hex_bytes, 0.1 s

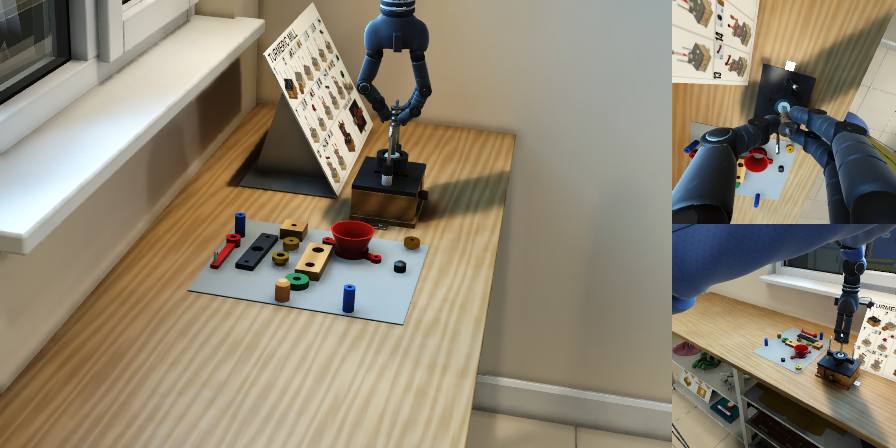R 139 624 1828, 5 100 1, 100 -5 -1, 10, tips 0 -16 176, 15 16 177, -15 16 178. Base. Camera 814, 2 42 91, 100 -6 0

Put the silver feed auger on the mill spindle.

8007F78A0800800800FFF800800800800800800800800800800800800
